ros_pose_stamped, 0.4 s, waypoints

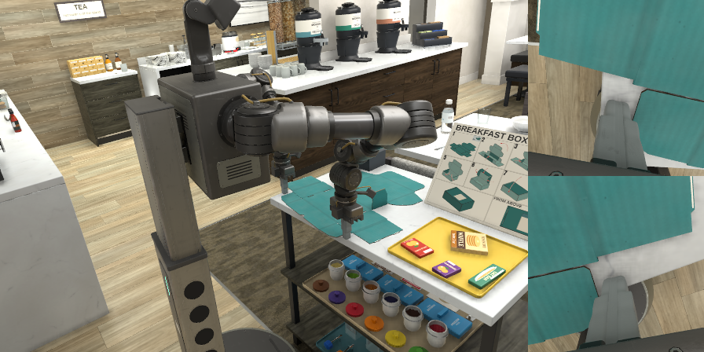R 380 -174 12, 0 0 -100, -1 -100 0, 0. L 382 227 12, 0 0 -100, -1 -100 0, 0. Base. Camera -284 -1033 719, 38 83 -41, 88 -46 -10
right_pose: {position: {x: 0.3797, y: -0.1735, z: 0.0120}, orientation: {x: -1.000, y: 0.005, z: -0.001, w: 0.001}}
right_gripper: {position: 0.0000}
left_pose: {position: {x: 0.3820, y: 0.2268, z: 0.0120}, orientation: {x: -1.000, y: 0.003, z: 0.000, w: 0.002}}
left_gripper: {position: 0.0000}
base: {forward: 0.0000, left: 0.0000, turn_left: 0.000}

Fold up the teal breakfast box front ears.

right_pose: {position: {x: 0.3790, y: -0.1663, z: 0.0109}, orientation: {x: -1.000, y: 0.005, z: -0.001, w: 0.001}}
right_gripper: {position: 0.0002}
left_pose: {position: {x: 0.3806, y: 0.2166, z: 0.0120}, orientation: {x: -1.000, y: 0.003, z: 0.000, w: 0.002}}
left_gripper: {position: 0.0002}
